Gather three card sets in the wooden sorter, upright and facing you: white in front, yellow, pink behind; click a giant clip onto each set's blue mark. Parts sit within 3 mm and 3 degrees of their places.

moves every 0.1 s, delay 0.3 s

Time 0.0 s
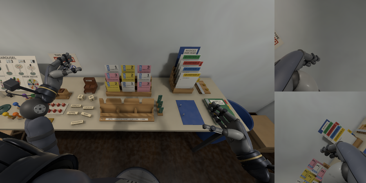C547 R568585300422494562562500578096t515488623i521606624m504606625r487607622l472604602e580618177 L429561351574483566568513427096t515512623i521394624m504394625r487393622l472396602e423632248

hold
B500500503
B500500513
B500500526
L499500500 B500500539
R499500501 L498500499 B500500549
B500500559
R499500500 B500500567
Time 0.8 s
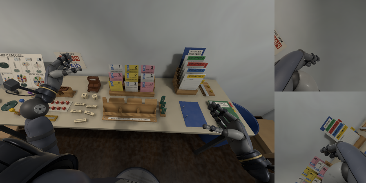C547 R568585300422494562562500578096t515488623i521606624m504606625r487607622l472604602e579618177 L429561351574483566568513427096t515512623i521394624m504394625r487393622l472396602e423632248

R499500500 L499500500 B500500572
B500500575
B500500577
B500500577
B500500573
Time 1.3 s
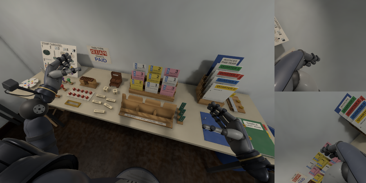C547 R568585300422494562562500578096t515488623i521606624m504606625r487607622l472604602e578618175 L428561351574483566568513427096t515512623i521394624m504394625r487393622l472396602e423631250

B500500568
B500500561
B500500552
L501500500 B500500541
B500500529
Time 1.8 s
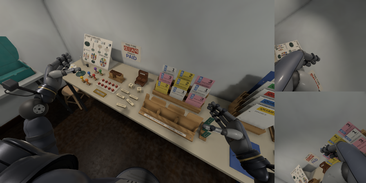C547 R568585300422494562562500578096t515488623i521606624m504606625r487607622l472604602e579618175 L428561351574483566568513427096t515512623i521394624m504394625r487393622l472396602e423631249

R501500499 B500500517
R502500499 L502500501
hold
L501500500
hold
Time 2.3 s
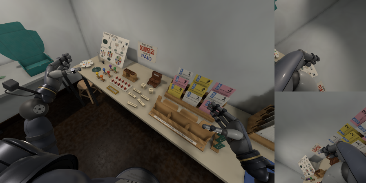C547 R568585300422494562562500578096t515488623i521606624m504606625r487607622l472604602e580618177 L428561351574483566568513427096t515512623i521394624m504394625r487393622l472396602e423631247

hold
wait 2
Ri501500500m501500500r500484501l500495502
Ri502500500r500456492l502471507
Rm502500500r502438465l506442491
Ri502500500r503451448l507441464
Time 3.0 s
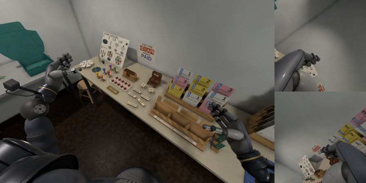C547 R568585300422494562562500578096t515488623i521606624m504606625r487607622l472604602e580618177 L429561351574483566568513427096t515512623i521394624m504394625r487393622l472396602e423632248

Rr503477457l505466455
Rr501496479l501492467
Rl500501486
Rt500502501i500496501m500498500r500501495l500500494
R503500503499500498500t500510501i500486501m500489500
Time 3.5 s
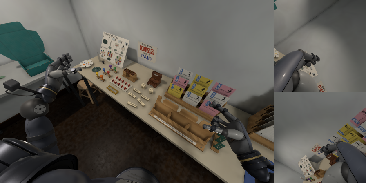C547 R568585300422494562562500578096t515488623i524605624m506606625r490540575l479538575e580618177 L429561351574483566568513427096t515512623i521394624m504394625r487393622l472396602e423632248

R508499508497500496500t500511501i500486501m500488500
R516498515494500492500t500513501i500489500m500488500
R524498521491500489500t500512500i500490500m500488500
R528498526490501487500t500513500i500489500m500488500
R530497527490501486500t500512500i500489500m500488500
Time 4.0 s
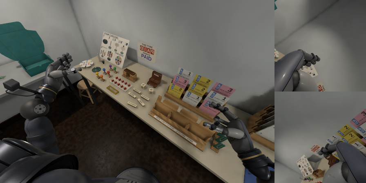C547 R570585301422497562562500578084t515496624i524593626m506597625r490540566l478539560e582619179 L429561351574483566568513427096t515512623i521394624m504394625r487393622l472396602e423632248

R529497527489501485500t500512500i500489500m500488500
R529498528489501485500t500510500i500488500m500488500
R529499528489501485500t500509500i500487500m500488500
R529499528489501485500t500509500i500488500m500488500
R528500527489501485500t500510500i500493500m500489500
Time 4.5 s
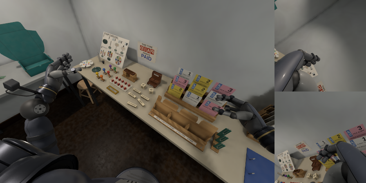C547 R584585314425527560563499578050t515514625i524578626m506580625r490540566l478539559e604614196 L429561351574483566568513427096t515512623i521394624m504394625r487393622l472396602e423632248

R528501527489501486500t500510500i500496500m500495500
R528502528490501486500t500504500m500497500
R528502528490501485500t500502500i500499500
R528503528489501485500t500504499i499497499m500497499
R528503528489501485500t500502500i500499500m500499500
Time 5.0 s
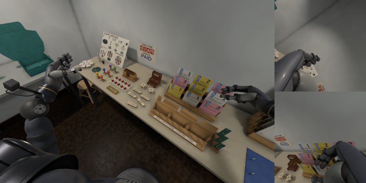C547 R600587329437558552563498578019t515528625i524563626m506563626r490540566l478539559e623599214 L429561351574483566568513427096t515512623i521394624m504394625r487393622l472396602e423632248

R528504528490501485500
R527505528490501486500
R526505528490501486500
R525505527490501486500
R520504521492501489500
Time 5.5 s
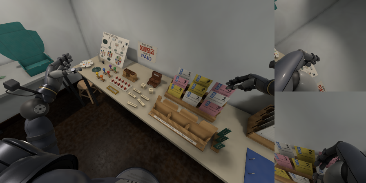C547 R616590344457582539563497577014t515532624i524561626m506561625r490540566l478539559e628589235 L429561351574483566568513427096t515512623i521394624m504394625r487393622l472396602e423632248

R513503514495500493500
R507501507498500496500
hold
hold
hold
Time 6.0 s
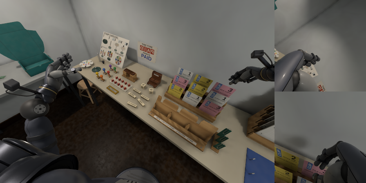C547 R628592355475593525563496577014t515532625i524561626m506561626r490540566l478539559e625584251 L429561351574483566568513427096t515512623i521394624m504394625r487393622l472396602e423632247

R503506504
R508512510
R512520515
R515526517
R511529512499501500500
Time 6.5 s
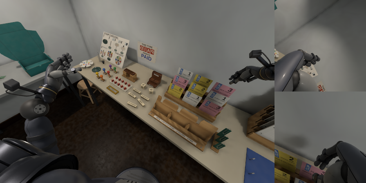C547 R630593357477594524563495577014t515532625i524561626m506561626r490540566l478539559e625584253 L429561351574483566568513427096t515512623i521394624m504394625r487393622l472396602e423632248

R506526506
R501522501
R500517500
R500509500501500500500
hold
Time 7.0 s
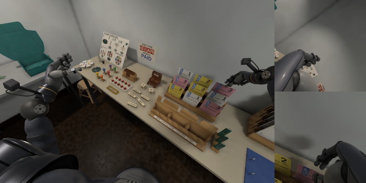C547 R636607363477594523564497577014t515532625i524561626m506561626r490540566l478539559e621586257 L429561351574483566568513427096t515512623i521394624m504394625r487393622l472396602e423632247

hold
hold
hold
hold
Rt500506500i500493500m500495500
hold
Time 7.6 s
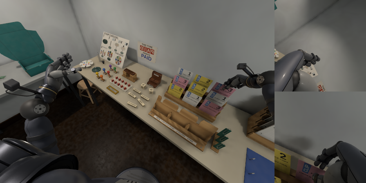C547 R636611364477594524564496577014t515532625i524561626m506561626r490540566l478539559e621589256 L429561351574483566568513427096t515512623i521394624m504394625r487393622l472396602e423632248

Rt500506500i500493500m500494500
Rt500506499i500494499m500494499
R500495500t500505500m500494500
R500487500t500502499i499497499m500499499
R500474500t500506498i498496499m500499499r500500498l501500499
R500461500r500500497l501500497
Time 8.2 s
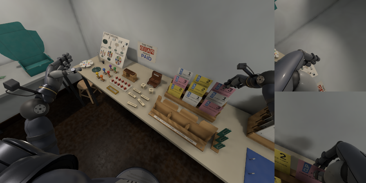C547 R636611364477594524564496577000t515539625i524553626m506553625r490540566l478539559e621589256 L429561351574483566568513427096t515512623i521394624m504394625r487393622l472396602e423632248

R500453500t501507498i499495499m500497499
R500451500r500500497
R495459495499500501500r500500497l500501498
R488473485497500502500
R479489474496500502500e509498486
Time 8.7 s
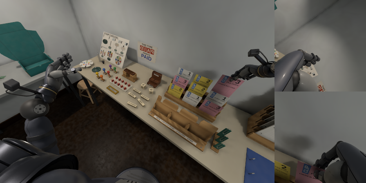C547 R636595364477594524564496577000t515540624i523552626m506553625r490540563l479539557e622582259 L429561351574483566568513427096t515512623i521394624m504394625r487393622l472396602e423632248

R472502465495500503500i499497499r499501498l500501498
R467511460494500504500
R466513459494499505500
R466513460493499505500
R465514460493500505500
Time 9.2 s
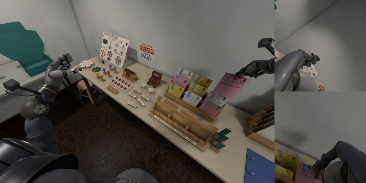C547 R626584351473595519564503577000t515539625i524551626m506553625r490541560l479540554e625579255 L429561351574483566568513427096t515512623i521394624m504394625r487393622l472396602e423632248

R466513460493500505500
R467513460493500504500
R472511466495500504500
R480508476496499503500
R489505487497499502500
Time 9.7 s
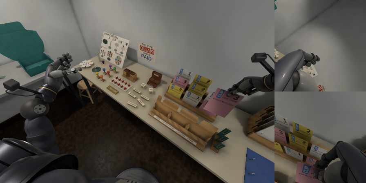C547 R607591329466594508563516576000t515539625i524551626m506553625r490541559l478541554e629584242 L429561351574483566568513427096t515512623i521394624m504394625r487393622l472396602e423632248

R495502495
hold
hold
hold
R502507502500502501500
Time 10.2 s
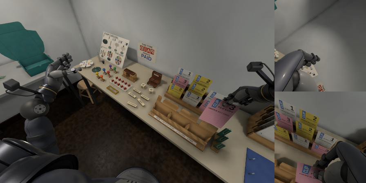C547 R600594320463593503562522575000t515539625i524551626m506553625r490541559l478541554e629585235 L429561351574483566568513427096t515512623i521394624m504394625r487393622l472396602e423632248

R504516505500504501500
R507529507499506502500
R508538507499507502500
R503543502499505502500
R496543495e497510482
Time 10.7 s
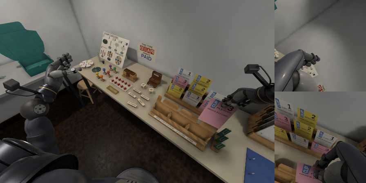C547 R601597321462592504564523573000t515539625i524551626m506553625r490541559l478541554e629586235 L429561351574483566568513427096t515512623i521394624m504394625r487393622l472396602e423632248

R493541491499501501500e498508481
R492538489
R492531490
R493522492501500499500
R494515493502500498500
